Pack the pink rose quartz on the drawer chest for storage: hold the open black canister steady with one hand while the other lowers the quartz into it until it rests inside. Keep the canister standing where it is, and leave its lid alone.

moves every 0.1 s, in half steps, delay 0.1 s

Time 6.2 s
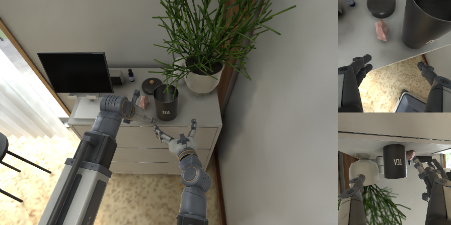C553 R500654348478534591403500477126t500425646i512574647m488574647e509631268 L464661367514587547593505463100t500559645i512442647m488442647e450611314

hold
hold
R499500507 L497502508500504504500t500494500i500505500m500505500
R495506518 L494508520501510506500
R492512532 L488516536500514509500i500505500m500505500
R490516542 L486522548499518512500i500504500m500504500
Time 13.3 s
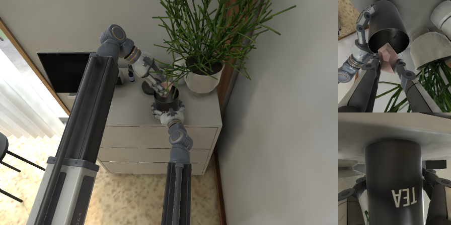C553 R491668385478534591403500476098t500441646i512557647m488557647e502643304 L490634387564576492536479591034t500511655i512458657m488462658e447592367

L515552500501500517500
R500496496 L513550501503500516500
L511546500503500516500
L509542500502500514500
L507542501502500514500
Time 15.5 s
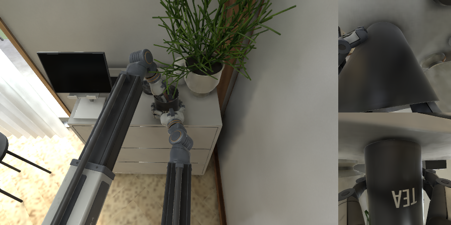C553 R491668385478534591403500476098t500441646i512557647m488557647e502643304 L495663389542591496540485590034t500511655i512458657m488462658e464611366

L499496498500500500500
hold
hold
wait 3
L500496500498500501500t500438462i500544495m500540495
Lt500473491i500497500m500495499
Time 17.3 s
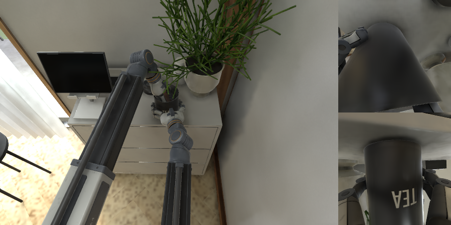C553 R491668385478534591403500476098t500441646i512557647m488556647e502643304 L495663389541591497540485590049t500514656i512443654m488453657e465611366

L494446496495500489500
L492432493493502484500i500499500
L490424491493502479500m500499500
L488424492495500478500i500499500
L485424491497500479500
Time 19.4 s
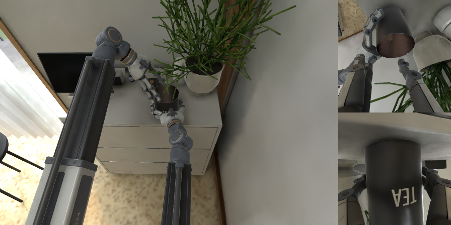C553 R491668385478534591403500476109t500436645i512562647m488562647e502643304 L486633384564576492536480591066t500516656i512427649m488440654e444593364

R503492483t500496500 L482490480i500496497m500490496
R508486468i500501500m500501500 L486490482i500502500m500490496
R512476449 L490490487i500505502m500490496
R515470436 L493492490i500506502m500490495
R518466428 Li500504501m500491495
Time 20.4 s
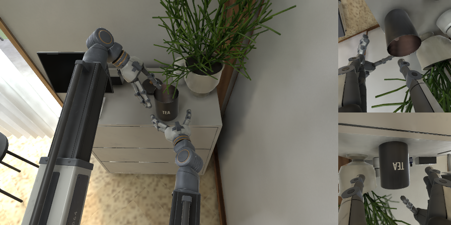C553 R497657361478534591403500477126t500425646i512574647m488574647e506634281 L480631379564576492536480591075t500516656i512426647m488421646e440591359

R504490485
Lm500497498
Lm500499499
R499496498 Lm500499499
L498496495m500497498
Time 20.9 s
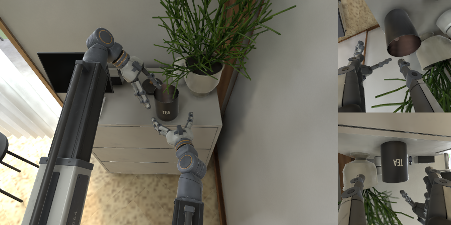C553 R498655357478534591403500477126t500425646i512574647m488574647e507632277 L480631379564576491536480591077t500516656i512426647m488417644e440591359

L493492485m500495497
L486486473
L476478456
L467472445
L464470439m500497498
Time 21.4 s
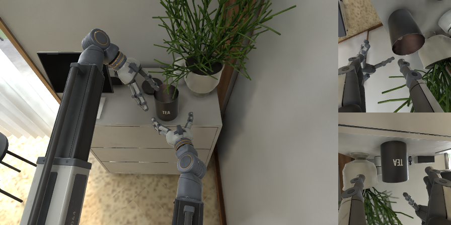C553 R498655357478534591403500476126t500425646i512574647m488574647e507632277 L477629374564576492536480591077t500516656i512426647m488417644e438590354

L468472444
L476480456
L484486470
hold
L498496495
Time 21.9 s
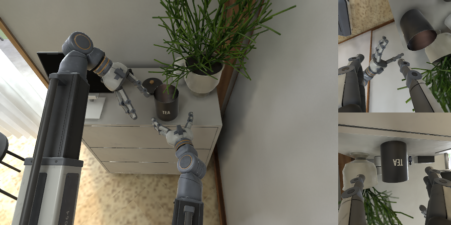C553 R498655357478534591403500476126t500425646i512574647m488574647e507632277 L470624362564576492536480591077t500516656i512426647m488418644e431586343

hold
hold
hold
hold
hold
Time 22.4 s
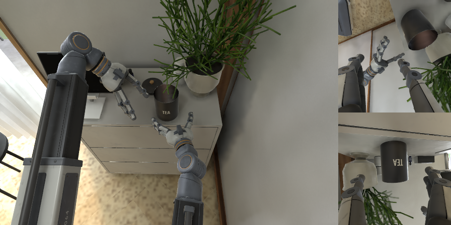C553 R498655357478534591403500476126t500425646i512574647m488574647e507632277 L470624361564576492536480591076t500516656i512426647m488418645e431586342

hold
hold
hold
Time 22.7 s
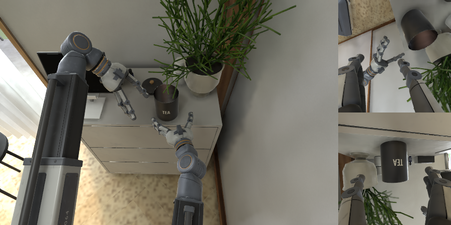C553 R498655357478534591403500476126t500425646i512574647m488574647e507632277 L470624361564576492536480591076t500516656i512426647m488418645e431586342

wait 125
Lm500498499
hold
hold
Lm500500499
Lm500501500
Lm500503501
Lm500508503
Lm500509503
hold
Lm500503501
done
